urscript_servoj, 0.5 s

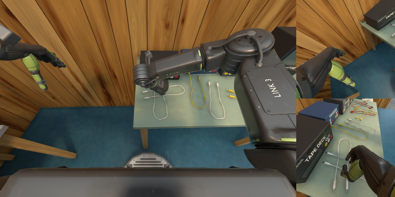R joints 101 9 -112 99 -106 97 13, 493 -50 891, 48 15 -86, -2 -98 -18, 7, tips 17 31 106, 18 63 108, 6 43 74, -10 40 67, -21 39 60. L joints 101 85 -67 127 86 -88 42, 380 343 1077, 0 0 -100, -100 0 0, 96, tips 15 12 123, 21 -106 124, 4 -106 125, -13 -107 122, -28 -104 102. Torso joints 367. Base. Head 0 54. Camera 95 4 1326, 59 0 -81, 0 -100 0
servoj([1.7624, 0.1514, -1.9602, 1.7338, -1.8467, 1.6946, 0.2286]) # right
rq_move(237) # right
set_thumb([0.017, 0.031, 0.106]) # right
set_index([0.018, 0.063, 0.108]) # right
set_middle([0.006, 0.043, 0.074]) # right
set_ring([-0.010, 0.040, 0.067]) # right
set_little([-0.021, 0.039, 0.060]) # right
servoj([1.7553, 1.4852, -1.1723, 2.2204, 1.4965, -1.5446, 0.7265]) # left
rq_move(0) # left
set_thumb([0.015, 0.012, 0.123]) # left
set_index([0.021, -0.106, 0.124]) # left
set_middle([0.004, -0.106, 0.125]) # left
set_ring([-0.013, -0.107, 0.122]) # left
set_little([-0.028, -0.104, 0.102]) # left
set_torso([0.367])
set_base([0.000, 0.000, 0.0000])
set_head([0.0007, 0.9408])

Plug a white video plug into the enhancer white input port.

servoj([1.7342, 0.0935, -2.0333, 1.4707, -1.8556, 1.6873, -0.0558]) # right
rq_move(235) # right
set_index([0.018, 0.063, 0.107]) # right
set_middle([0.006, 0.044, 0.074]) # right
set_ring([-0.010, 0.040, 0.066]) # right
set_little([-0.022, 0.039, 0.059]) # right
servoj([1.7550, 1.4854, -1.1725, 2.2198, 1.4959, -1.5438, 0.7247]) # left
set_head([-0.0013, 0.9406])
